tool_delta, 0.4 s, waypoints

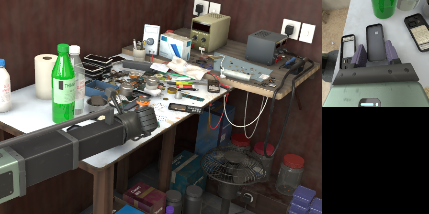R -139 685 1260, -79 47 39, 44 -1 90, 49. Base. Camera 709, 4 42 91, 100 -9 0

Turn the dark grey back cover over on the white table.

R512500478500515500490 B500500500
